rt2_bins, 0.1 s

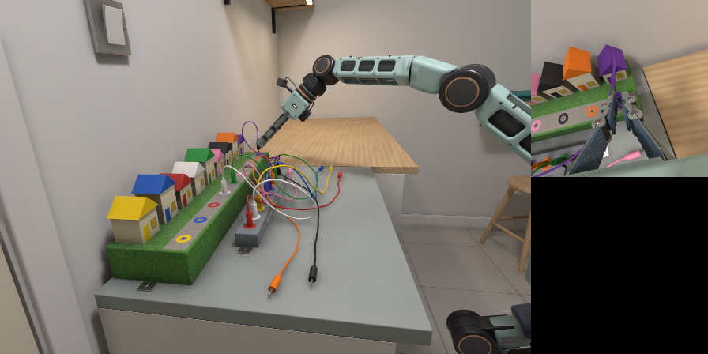R 777 -292 106, 70 1 -71, 0 -100 -1, 10. Base. Camera 559 659 303, 21 -93 -31, -98 -21 -5

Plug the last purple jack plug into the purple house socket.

0 128 128 125 128 128 128 255 128 128 128
